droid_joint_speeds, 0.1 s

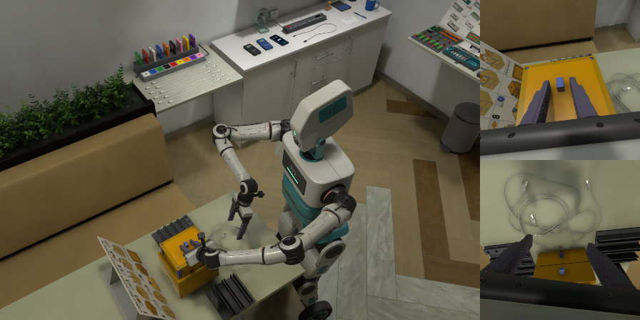R joints 91 20 -100 116 -109 80 101, 404 -23 170, 26 4 -97, 4 100 5, 107. L joints 96 24 -117 57 -17 46 -79, 650 32 245, 19 -77 -61, -97 -23 -1, 38. Torso joints 394. Base. Camera 886 1101 1906, -28 -63 -72, -92 39 2

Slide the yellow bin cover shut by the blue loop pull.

[-0.48, -0.48, -0.03, -0.71, 0.15, 0.00, 0.65, 0.48, -0.02, 0.00, 0.01, -0.03, 0.01, 0.02, -0.02, 0.70, 0.000, 0.000, 0.000, 0.00]
